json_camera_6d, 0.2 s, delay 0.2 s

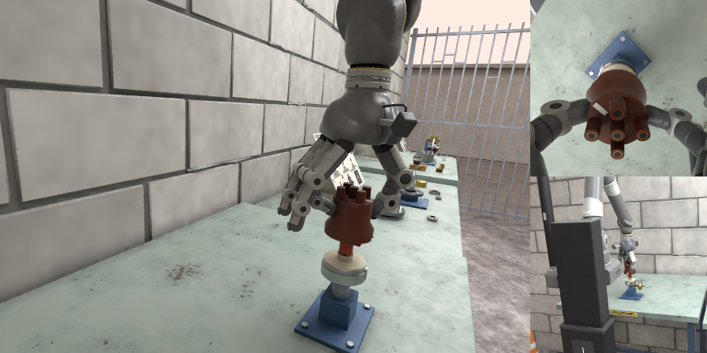R 130 52 474, -6 97 23, -98 -2 -19, 51, tips 0 -39 165, 30 94 176, 0 35 162, -30 94 176. Base. Camera 345, 6 -97 -23
{"arm": {"position": [0.130, 0.052, 0.474], "rotation": [0.181, 0.238, -0.954, -0.981, -0.019, -0.191], "gripper": 0.051, "thumb": [0.000, -0.039, 0.165], "index": [0.030, 0.094, 0.176], "middle": [0.000, 0.035, 0.162], "ring": [-0.030, 0.094, 0.176]}, "base": [0.000, 0.000, 0.000]}

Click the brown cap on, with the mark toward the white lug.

{"arm": {"position": [0.128, 0.093, 0.484], "rotation": [0.198, 0.236, -0.951, -0.978, -0.013, -0.207], "gripper": 0.036, "thumb": [0.000, -0.023, 0.160], "index": [0.030, 0.094, 0.176], "middle": [0.000, 0.014, 0.155], "ring": [-0.030, 0.094, 0.176]}, "base": [0.000, 0.000, 0.000]}
